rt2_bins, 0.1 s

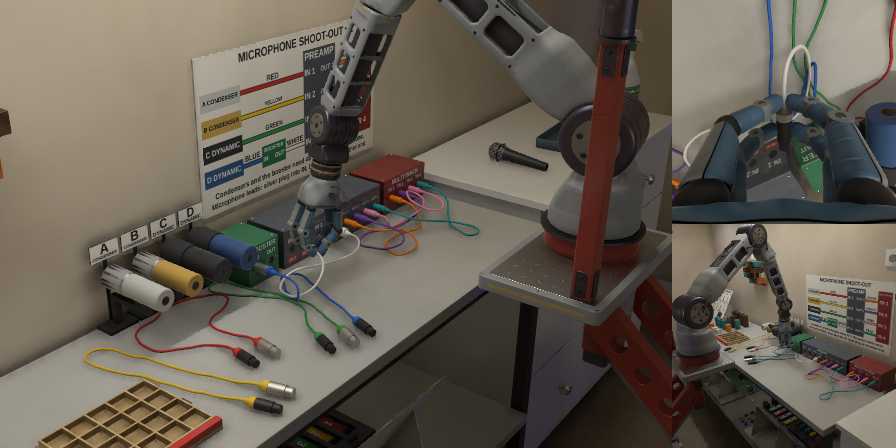R 713 131 100, 7 18 -98, 35 92 19, 1, tips 19 -8 146, 18 9 146, -18 14 146, -18 -14 146. Base. Camera -308 1359 866, 56 -72 -41, -79 -62 0

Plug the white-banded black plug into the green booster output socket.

0 135 131 124 131 128 151 255 128 128 128 128 128 128 128 128 128 128 128 128 128 128 128
